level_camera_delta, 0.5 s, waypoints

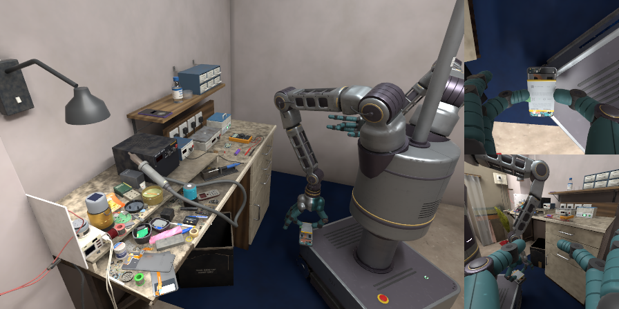R 693 691 1598, -92 -1 -39, -39 0 92, 74, tips 0 -53 232, 37 161 210, 0 50 235, -37 164 207. L 438 1172 1284, -1 100 -1, 97 1 -25, 51, tips 0 40 211, 37 -124 232, 0 -39 213, -37 -124 232. Camera 1503, 0 47 88, 100 1 0

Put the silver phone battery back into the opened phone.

R500500500500500500499t500500500i500504496m500501500r500500499 L500522500501500500485t500496498i500500500m500506498
